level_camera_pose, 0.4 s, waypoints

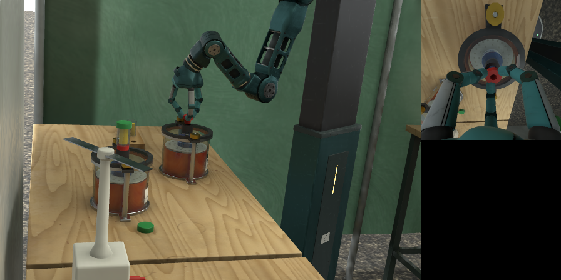R -31 467 1846, 5 100 2, 97 -4 -24, 22, tips 0 -16 151, 20 12 152, -16 9 151. Base. Camera 660, 3 28 96, 100 -9 0
R492617712505600502597496476022t500500500i500500500m500500500 B500500500

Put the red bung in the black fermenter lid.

R492619712503600501597497476007t501520488i459477464m532489480 B500500501
